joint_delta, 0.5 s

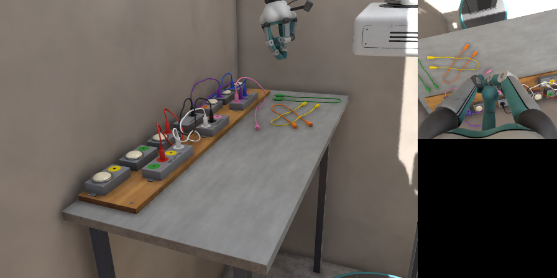R joints 16 17 131 3 44 -42, 386 -81 248, -20 9 -98, 90 42 -14, 23, tips 0 21 114, -5 4 130, 8 11 147, 15 -17 86, -14 -5 147. Torso joints 884. Base. Camera 78 1074 473, 41 -83 -38, -91 -42 -5

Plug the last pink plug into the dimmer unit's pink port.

R584733301633615622501t500503497i490500489m500500500r497500507l500500499
